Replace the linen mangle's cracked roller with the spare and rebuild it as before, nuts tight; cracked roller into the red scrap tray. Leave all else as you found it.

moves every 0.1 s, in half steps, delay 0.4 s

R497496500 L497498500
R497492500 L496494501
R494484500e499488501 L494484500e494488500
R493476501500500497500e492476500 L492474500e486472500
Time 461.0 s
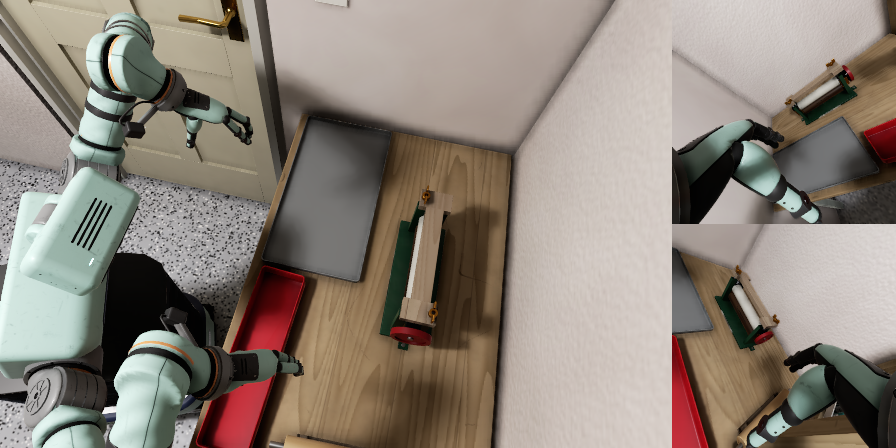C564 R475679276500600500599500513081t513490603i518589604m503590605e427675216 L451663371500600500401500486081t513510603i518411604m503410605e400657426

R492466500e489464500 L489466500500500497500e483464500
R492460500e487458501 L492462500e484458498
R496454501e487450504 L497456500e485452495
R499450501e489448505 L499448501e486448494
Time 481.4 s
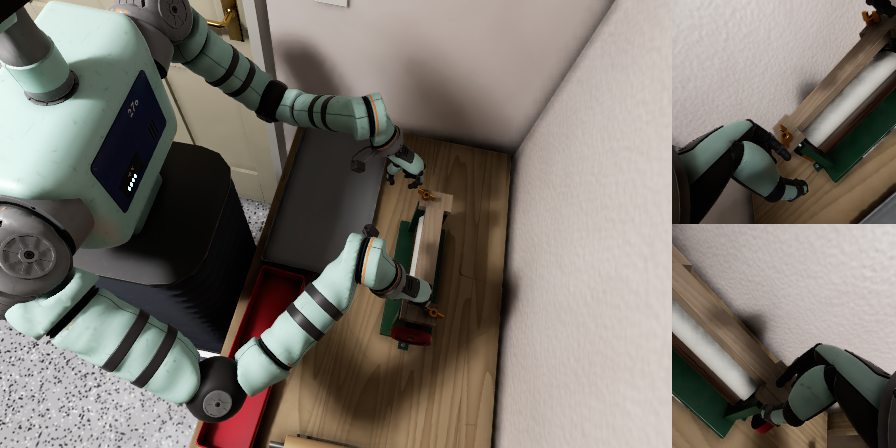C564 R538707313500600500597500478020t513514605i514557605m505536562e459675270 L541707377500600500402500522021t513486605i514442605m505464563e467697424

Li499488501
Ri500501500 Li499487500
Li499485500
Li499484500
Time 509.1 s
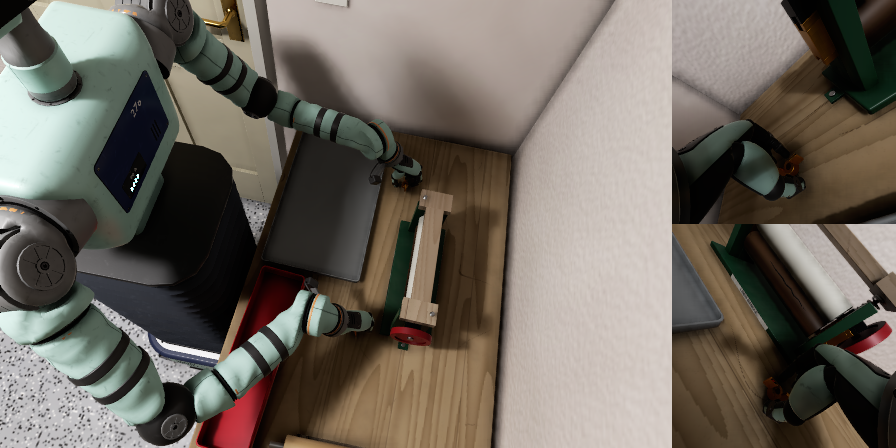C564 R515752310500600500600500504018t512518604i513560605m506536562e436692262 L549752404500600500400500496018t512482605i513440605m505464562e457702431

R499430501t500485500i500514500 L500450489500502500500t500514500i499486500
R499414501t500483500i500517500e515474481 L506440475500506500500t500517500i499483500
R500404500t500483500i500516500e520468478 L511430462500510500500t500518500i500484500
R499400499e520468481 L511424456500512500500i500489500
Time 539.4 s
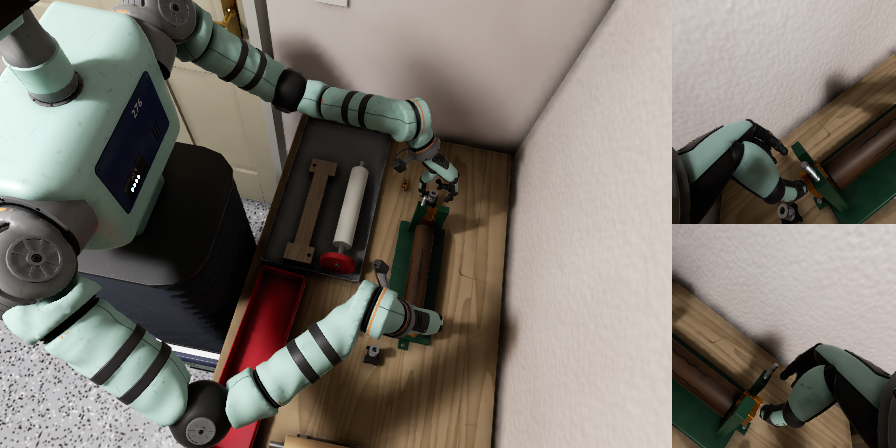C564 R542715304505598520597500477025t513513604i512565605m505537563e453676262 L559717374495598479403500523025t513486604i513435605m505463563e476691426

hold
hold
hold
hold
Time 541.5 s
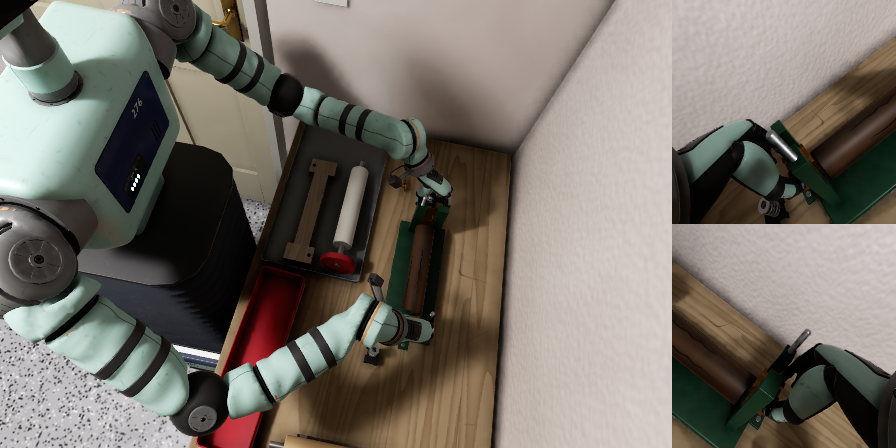C564 R542729305505598521597500478018t513518604i513560605m505537563e451682265 L558730374495598479403500523019t513482604i513439605m505463563e473693425

Rt502521494i503479493 Lt502480494i503522493m500500497
R499496501m500500497 Li503520494m500500497
Rt502521494i504479494m500500497 Lt502479494i502520494m500500497
hold
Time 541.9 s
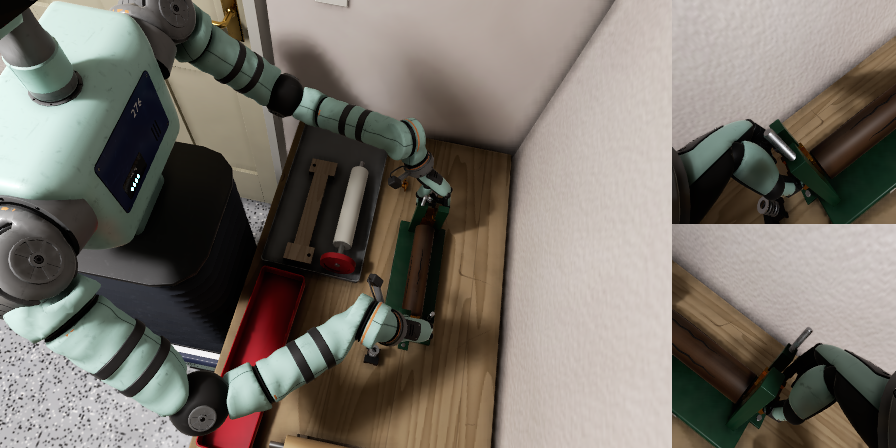C564 R542729305505598521597500478015t513520604i513559605m506537561e451682265 L558730374495598479403500523015t513479604i513440605m505463562e473693425

Ri503480493m500500497 Lm500500497
hold
hold
Rm500500498 Li503521493m500500498
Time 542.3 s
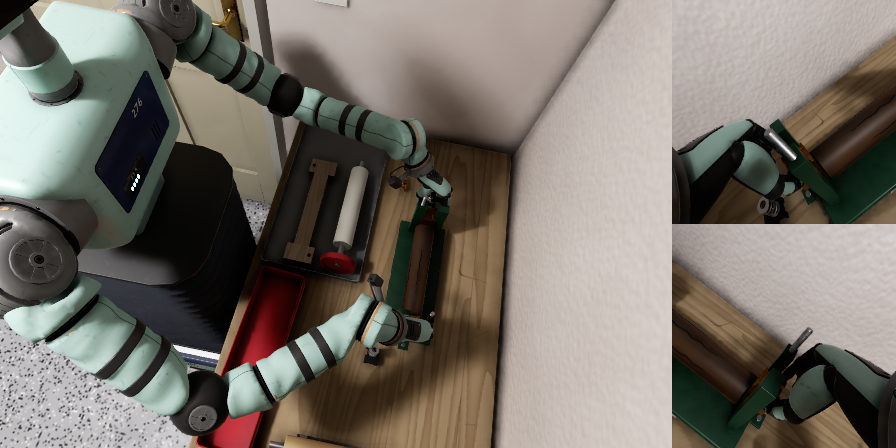C564 R542729305505598521597500478014t513521604i514557605m506537557e451682265 L558730374495598479403500523014t513478604i513441605m505463558e473693425

hold
R497496500 L499494501
R497482500m500501499 L499480501m500499498
R497466500 L499460501
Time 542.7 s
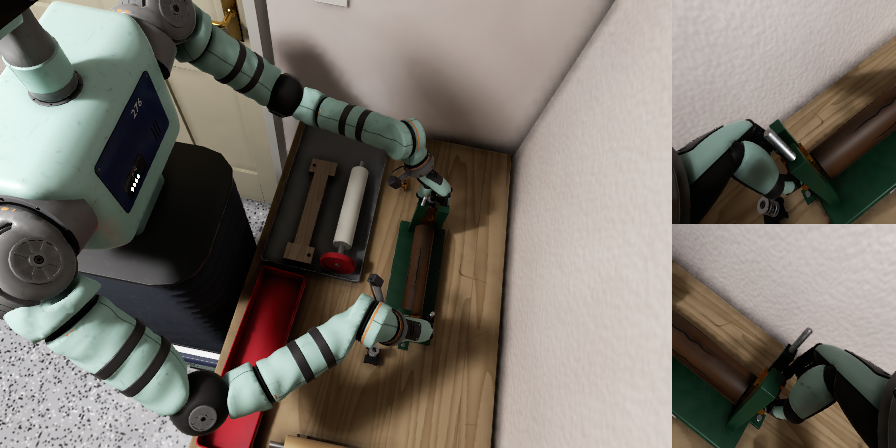C564 R542729305505598521597500478014t513520604i513557605m506537555e451682265 L558730374495598479403500523014t513478604i512441605m505463556e473693425

R499450501e510478488 L497444500
R497440500 L497434500
R496436501 L499428501
R497438500 L497430503
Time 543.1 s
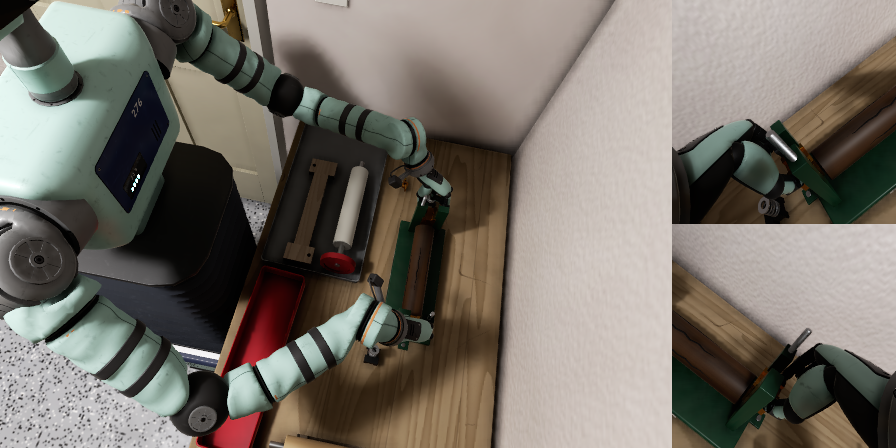C564 R542729305505598521597500478014t513520604i513557605m506537553e451681265 L558728374495598479403500523014t513478604i512441605m505463554e473693425

R499440501 L499428501
R494444503 L496424501
R486454508503500500500 L494422506
R474464519 L488428511496500501500
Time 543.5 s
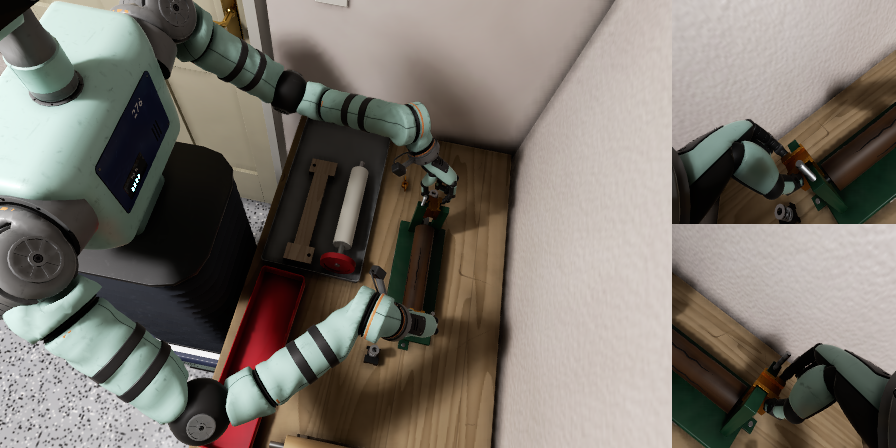C564 R542716305505598521597500478014t513521604i513557605m506538553e453676261 L559714374495598479403500523014t512478604i512442605m505462553e477690426

R457480536506500500500 L481458521493500501500
R442494549509500497500 L474498533493500501500
R438518554511500497500 L471538542491500503500
R442540549514500498500 L468566544490500504500
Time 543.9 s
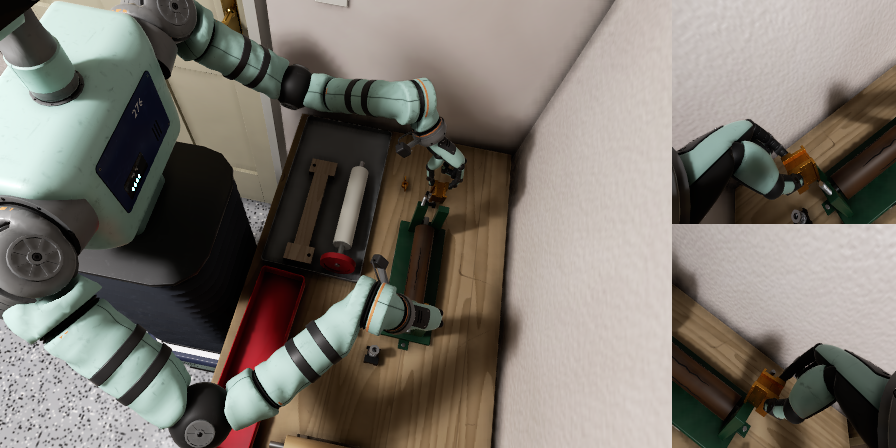C564 R541706306505597522597500478014t513521604i513557605m506538553e454674260 L558698375495598479403500523014t513478604i512442605m505462553e480686426

R452560540514500498500 L469582540489500503500t501479493
R464572529511498497500 L474588533486500502500
R474580516511498497500 L479592528487500504500
R481582509511500497500e464530509 L482594525489500503500
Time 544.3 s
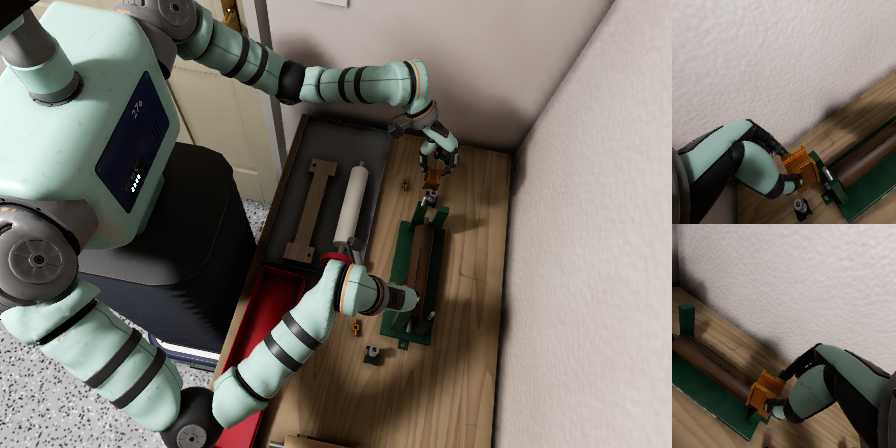C564 R530706315506596527597500477014t513521604i513557605m506538553e449679259 L553699381494596474403500523014t513478604i512442605m505462553e475690431

R489578505510500496500e474524511 L487590518490500501500
R493570501509500497500e481520512 L490582512493500501500
R494552500e488514511 L494562506496500501500
R497530500e497508508 L496538501
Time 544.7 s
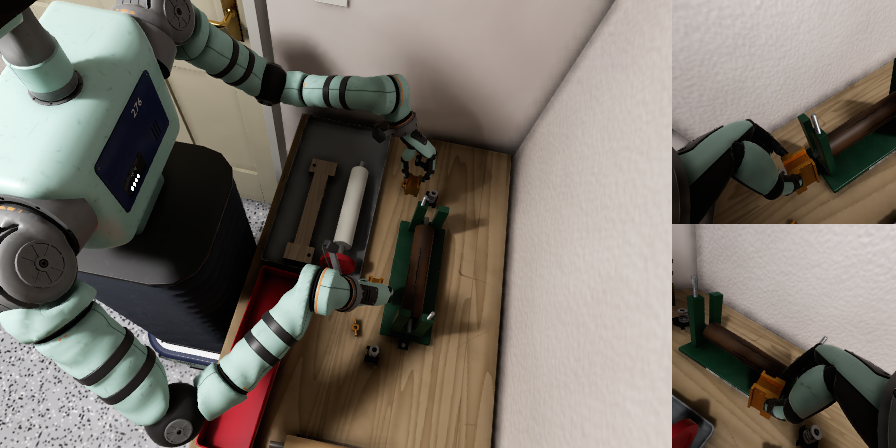C564 R522725323508592537598500478014t513521604i513557605m506538553e438690262 L547722389491593463403500523014t511478604i512441605m505462553e460699437

R497512500 L497516500
R496500498
L497494500
R499494499
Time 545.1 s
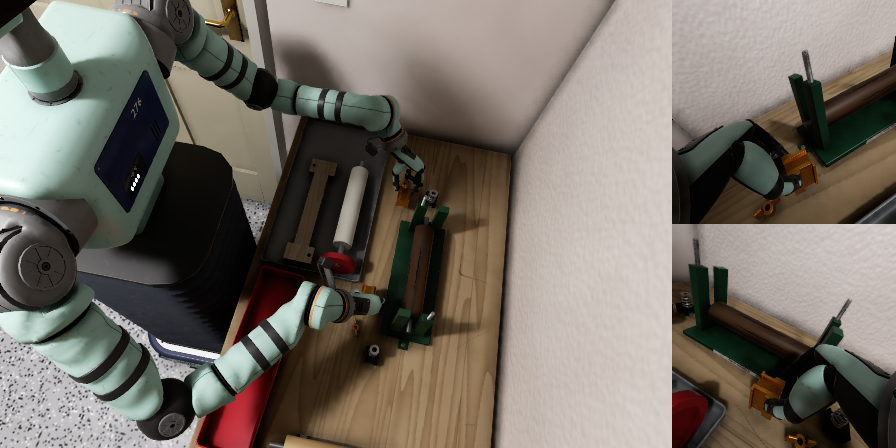C564 R521739323509590542598500478014t513521604i513557605m506538553e435694265 L546739391490591459403500523014t511478604i512441605m505462553e457701436

L497496500
R497500500 L497500500
R497506500 L497506500499500501500
R499508499 L497508500
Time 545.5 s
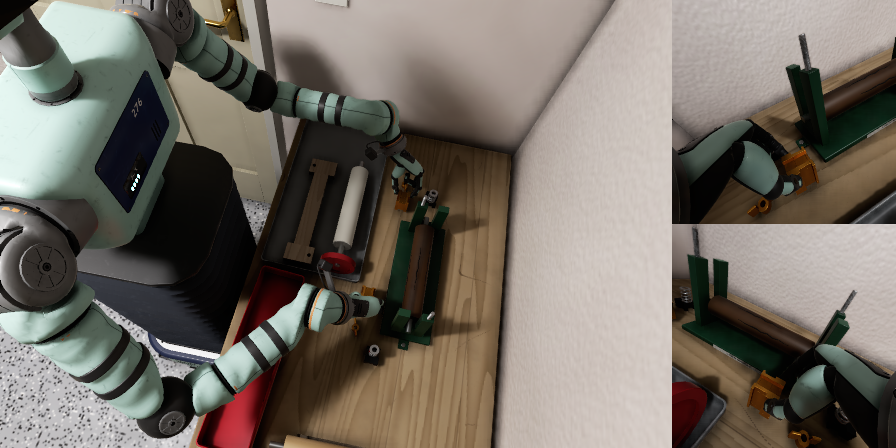C564 R521741323509591541598500478014t513521604i513557605m506538553e435694265 L546741391490591459403500523014t511478604i512441605m505462553e457701436

R499508499501500501500 L500506500499500501500
hold
hold
R497496500
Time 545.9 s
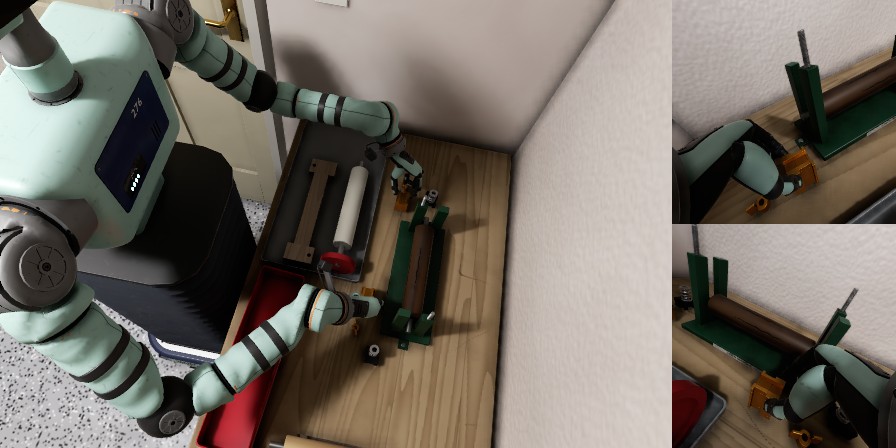C564 R521742323509591541598500478014t513521604i513557605m506538553e435694265 L546742391490590459403499523014t511478604i512441605m505462553e457702435

L497496500
R497498500t501516495i502485495 L497498500t503484496i503516496
Rt501506499i501495499 L497496500t501495499i501505499
R497496500t500499500i500501500 Lt500501500i500499500
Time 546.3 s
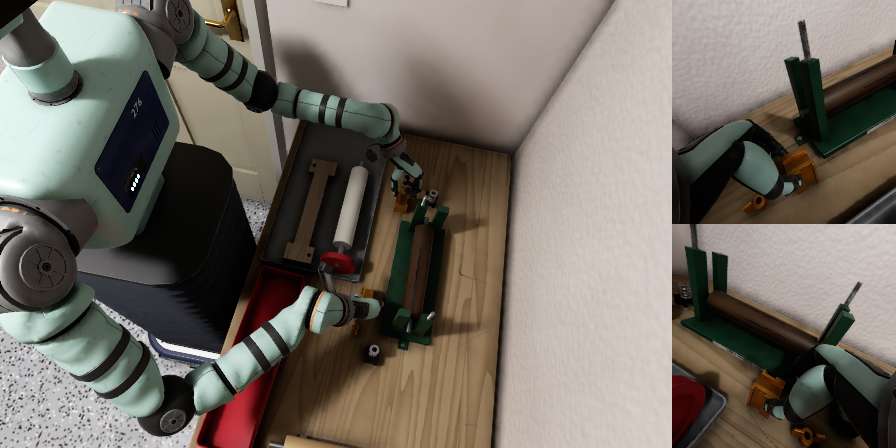C564 R521743323509590542598501478014t513521604i513557605m506538553e435694265 L546744391489590458403499523014t511478604i512441605m505462553e458701435

Rt500499500i500501500 Lt499501500
R499496499t500498500i500501500 Lt500502500i500499500
Rt500498500i500502500 Lt500502500i500498500
Rt500494500i500505500m500500501 Lt500507500i500494500m500500501
Rt500493500i500507500m500499505 Lt501508500i500493500m500501505
Rm500500505 Li500496500m500502506
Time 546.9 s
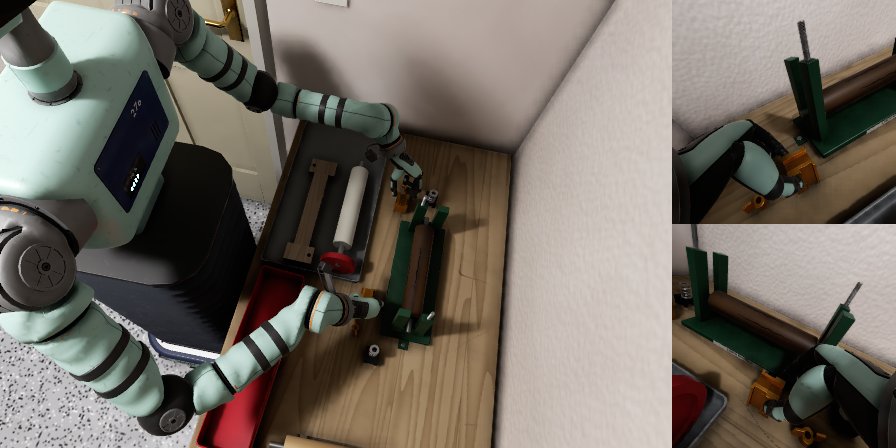C564 R521743323509590542598501478018t513518604i513560605m506538553e435694265 L546744391489590458403499523018t511481604i512439605m505462553e458701435

Rm500500505 Lm500501506
Rt500499500m500500505 Lt501501500m500500505
R499494501 L499494499
R499480501 L499490499
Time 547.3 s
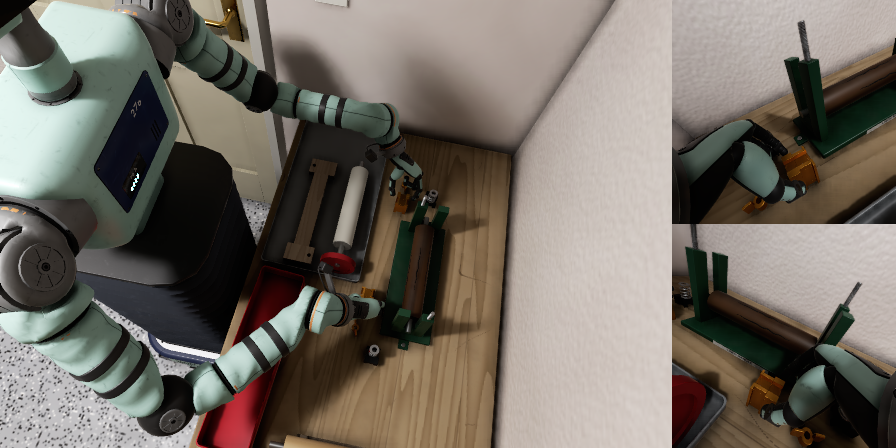C564 R521743323509590542598501478026t513513604i513565605m506537556e435694265 L546744391489590458403499523027t511487604i512433605m505463556e458701435

R501466501499500499500t500498500i500503500 L497484500m500500501
R511460509493502498500t500492500i500508500 L497476500
R525458520486502497500t500490500i500510500 L497472500503500500500
R539458529478502494500 L499474501509500497500
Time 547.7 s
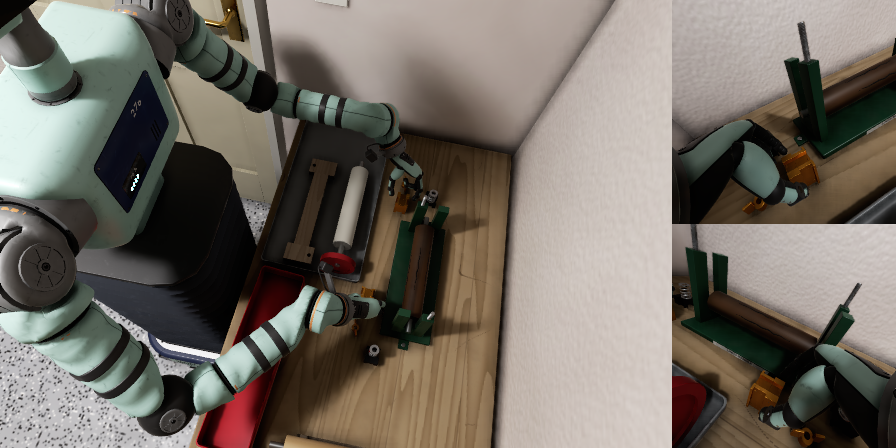C564 R521742323509590542598501478028t512511604i513567605m506537562e435694265 L546743391489590458403499523028t512489604i512433605m505464562e458701435

R547460535472504491500 L500478500514502495500
R550462538469504491500 L499480499517502495500
R547464538469504491500 L497482497517502495500
R547466538468504489500e555472564 L497482497517502495500
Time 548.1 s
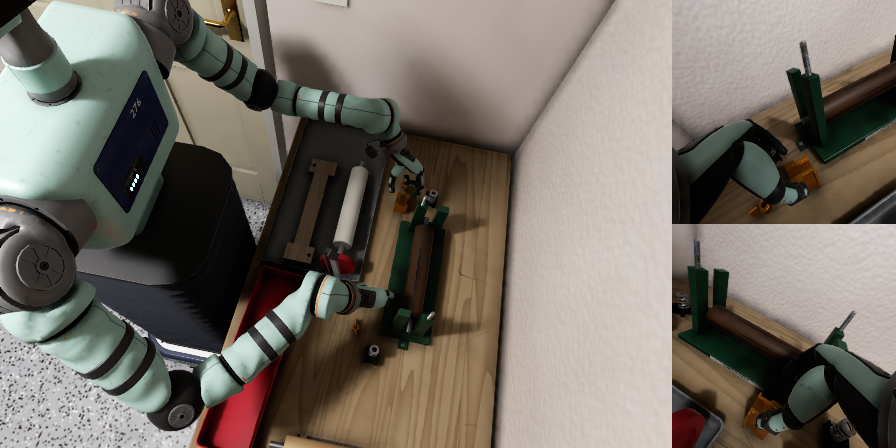C564 R527733327512594532597496477042t512502605i513576605m506537562e441693270 L546738391490592461403499523028t512489604i512433605m505464562e458701436

R550468538471504489500 L497482497517502495500
R546478534476502492500 L497490497513502496500
R537490528483502494500 L497500497
R521506513490502496500 L499506499501500499500
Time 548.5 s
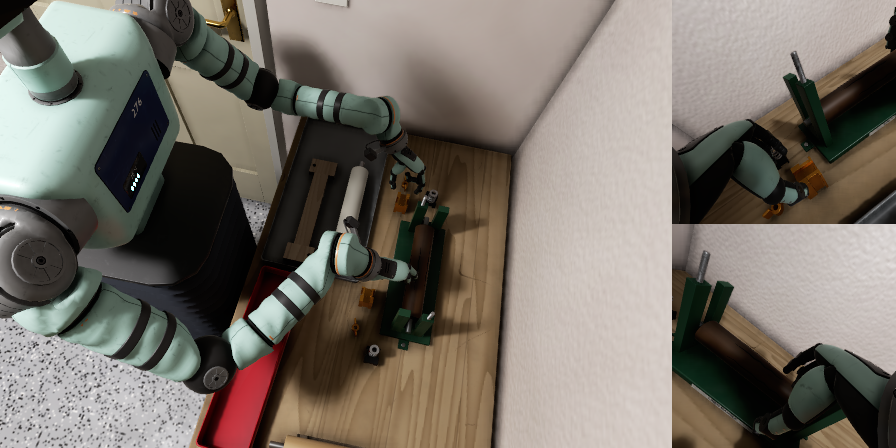C564 R538726335519598508596483476044t513500604i513577605m506537562e453689284 L546735391493596473403500524028t512489604i512433605m505464562e458701436

R504518502 L499508499
R499512499
R496502498
R496498498
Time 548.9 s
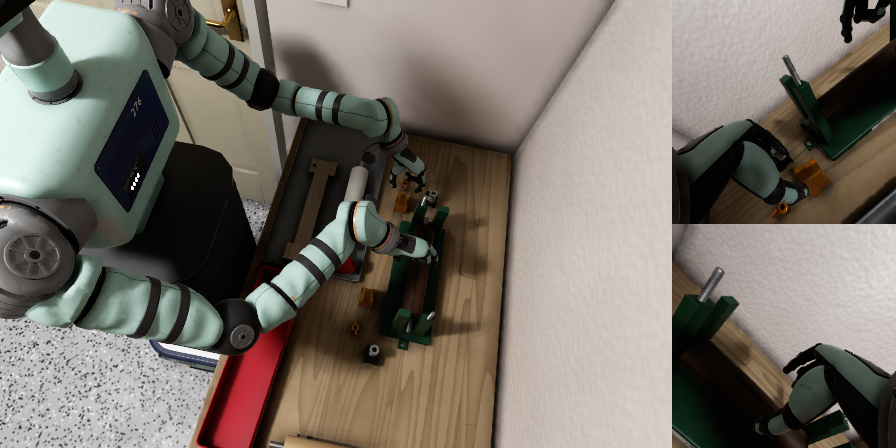C564 R547725340524597494594476478044t513500604i513577605m506537562e460683295 L546735391495598479403500525028t512489604i512433605m505464562e459700435

L497498500
hold
Rt500499500i501502500m499500504
Rt500496500i502506500m499503519
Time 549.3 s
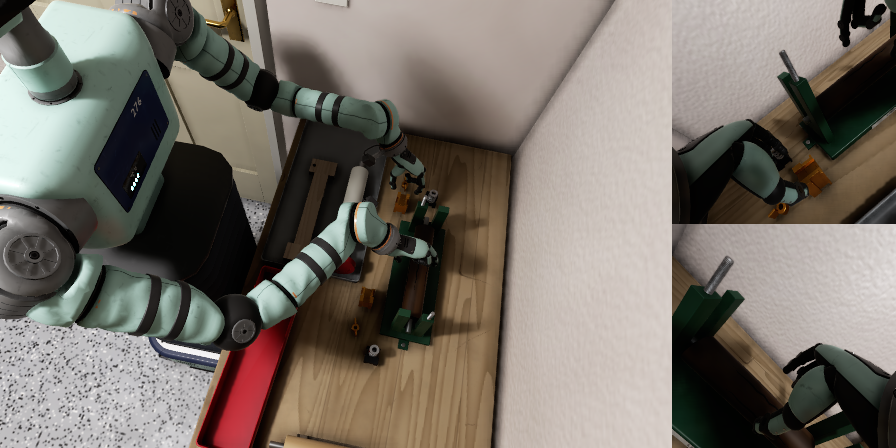C564 R547727340524597494594475478044t513500604i513577605m506537562e460684296 L546736391495598479403500525028t512489604i512433605m505464562e459701435

Rt500492500i504509500m498522537
Rt500491499i504509499m498544537
Rt500493499m499544523
Rm501532506
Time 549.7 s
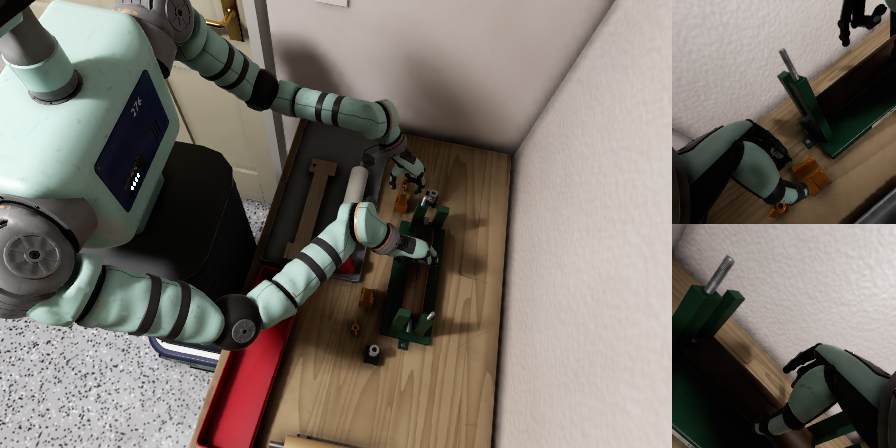C564 R547727340524597494594475478047t512499604i513580605m505536569e460684296 L546736391495598479403500525028t512489604i512433605m505464562e458701435

Rm500516500
hold
Rm500503500
hold
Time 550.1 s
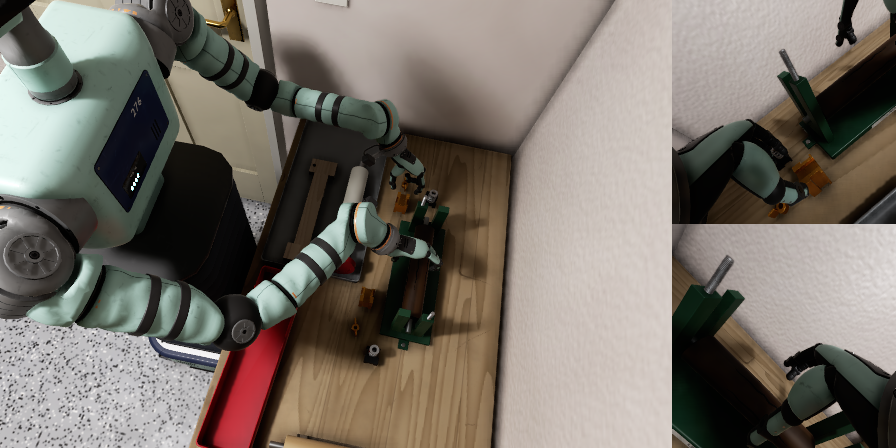C564 R547727340524597494594475478080t512490604i517588604m503579606e460684296 L546736391495598479403500525028t512489604i512433605m505464562e458701435

R500504497t500510502i500494501m500494500
R503518497i500489501m500489500
R504526499500498500500t500508501i500490500m500489500
R506530497t500504500m500496500
R507534496t500503500m500497500
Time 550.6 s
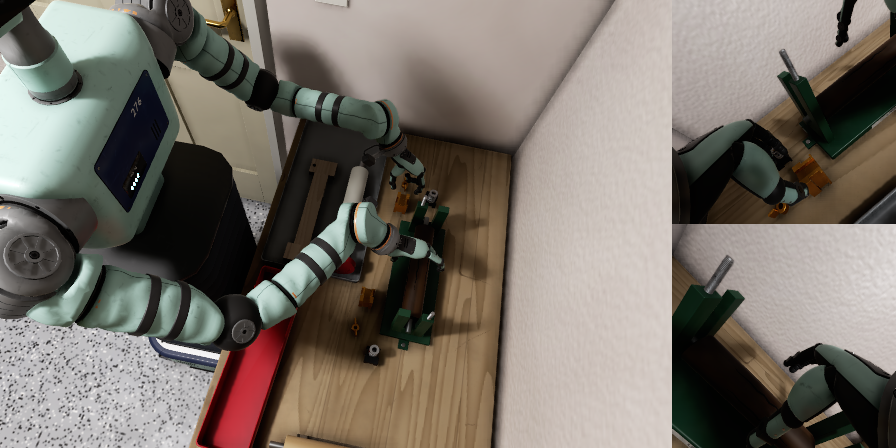C564 R547727340524597494594475478081t512489603i517588605m503589605e460684296 L546736391495598479403500525028t512489604i512433605m505464562e458701435

R507538496t500499500m500499500
R504532496501500501500t500510501i500493501m500495500
R503520497t500501500i500497500m500498500
R500510497500500500500t500505499i500493500m500494500
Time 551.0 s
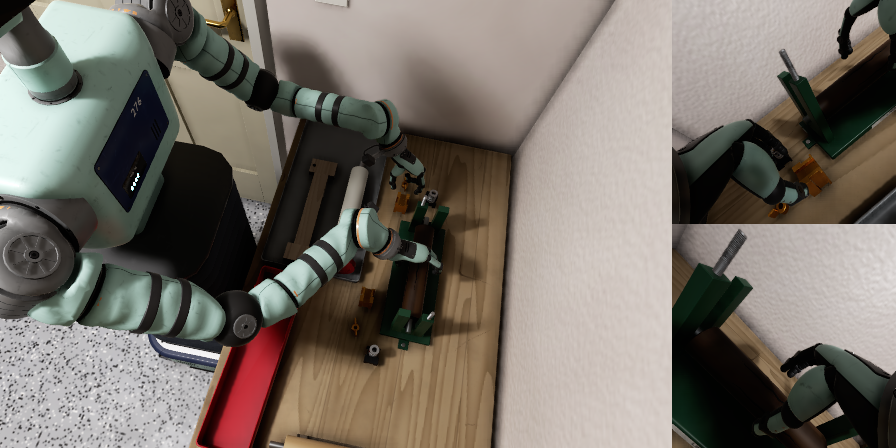C564 R549734340524597495595475478065t513500605i517576605m503579605e461683299 L546736391495598479403500525028t512489604i512433605m505464562e458701435

Rt500506499i500490500m500489500
Rt500509500i500496500m500488500
Rt500504500i500495500m500495500
Rt500504500i501500500
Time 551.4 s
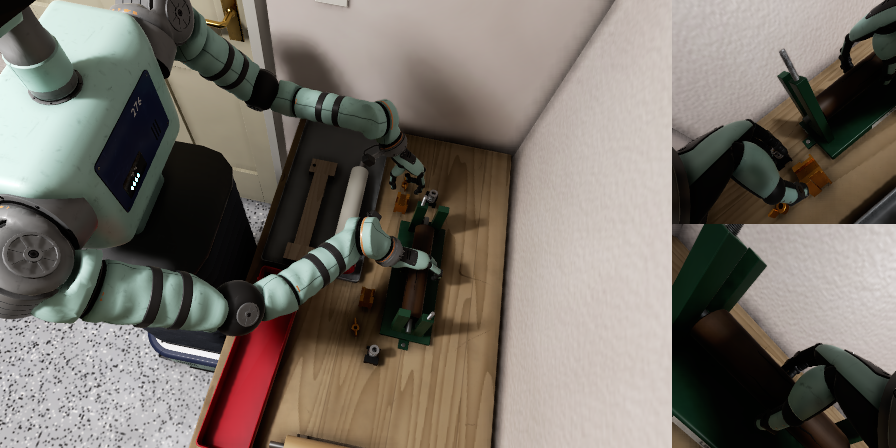C564 R550741340523597495595476478057t513504605i517572606m503575606e461683302 L546736391495598479403500525028t512489604i512433605m505464562e458701435

Rt500503500
Rt500499500
Rt501515497i499487497m500493498
Rt503531491i499477494m500487496
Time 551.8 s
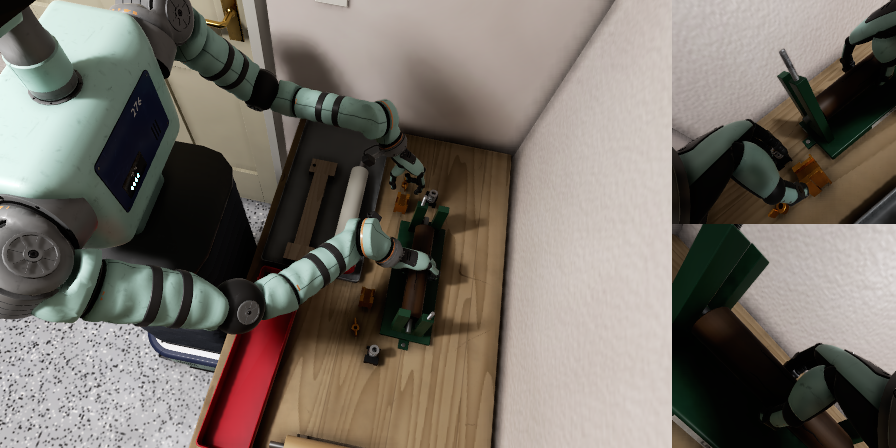C564 R550741339523597495595476478042t513511605i518566606m503566606e461683302 L546736391495598479403500525028t512489604i512433605m505464562e458701435

Rt504541484i499471491m500484495
Ri499473491
Rt504540483i499471490m501483495
hold
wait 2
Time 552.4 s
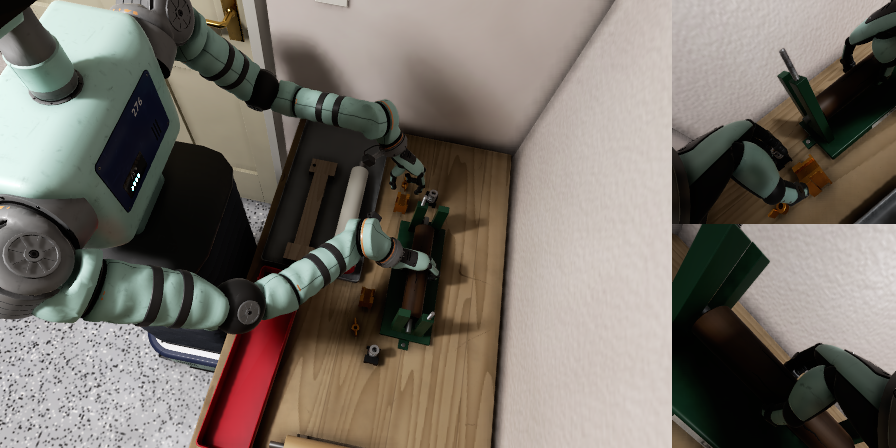C564 R550742339523597495595476478036t512515604i517564605m503564605e461683302 L546736391495598479403500525028t512489604i512433605m505464562e458701435

hold
R496492498
R496490498
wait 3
R496474498e506492489
R497450500
